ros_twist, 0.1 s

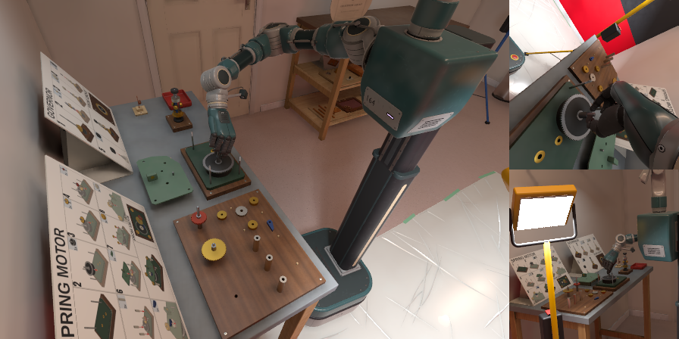R 484 -179 86, 32 9 -94, -19 98 2, 2, tips 16 34 122, 17 59 123, 7 43 73, -10 40 65, -21 39 58. Base. Camera 658 471 671, -30 -65 -70, -93 36 7

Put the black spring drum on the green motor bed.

twist: {linear: {x: 0.001, y: 0.021, z: 0.110}, angular: {x: 0.00, y: 0.00, z: 0.00}}
gripper: {position: 0.015}
thumb: {thumb_x: 0.000, thumb_y: 0.000, thumb_z: 0.000}
index: {index_x: 0.000, index_y: 0.000, index_z: 0.000}
middle: {middle_x: 0.000, middle_y: 0.000, middle_z: 0.000}
ring: {ring_x: 0.000, ring_y: 0.000, ring_z: 0.000}
little: {little_x: 0.000, little_y: 0.000, little_z: 0.000}
cmd_vel: {linear: {x: 0.000, y: 0.000}, angular: {z: 0.00}}
